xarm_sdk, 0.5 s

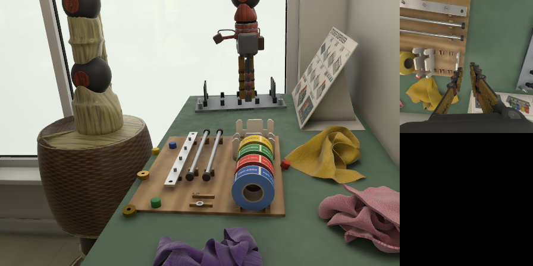R 545 -15 140, -1 1 -100, -24 97 1, 20. Camera 690 -1101 450, -25 90 -36, 97 24 -7
arm.set_servo_cartesian([545.2, -14.9, 140.2, 179.2, -0.2, -166.2])
arm.set_gripper_position(129)

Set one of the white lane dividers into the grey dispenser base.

arm.set_servo_cartesian([566.6, -47.9, 116.1, 180.1, 0.1, -175.1])
